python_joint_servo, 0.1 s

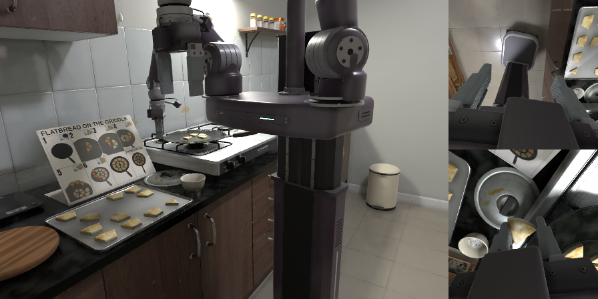R joints 93 49 14 88 0 30 -56, 41 -630 189, 0 1 -100, -61 -80 -1, 39. L joints -32 5 15 106 0 54 32, 350 6 425, 0 0 -100, 0 -100 0, 94. Torso joints 883. Base. Camera 709 532 464, -64 -72 -26, -74 67 -4
right.servo_j([1.617, 0.859, 0.239, 1.527, 0.008, 0.521, -0.973])
right.gripper.move(0.039)
left.servo_j([-0.558, 0.095, 0.262, 1.847, 0.002, 0.938, 0.557])
left.gripper.move(0.094)
torso.move(0.883)
base.move(0.000, 0.000, 0.000)

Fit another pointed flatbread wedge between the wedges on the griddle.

right.servo_j([1.730, 0.920, 0.203, 1.430, -0.011, 0.591, -1.095])
right.gripper.move(0.036)
left.servo_j([-0.559, 0.095, 0.262, 1.847, 0.001, 0.938, 0.558])
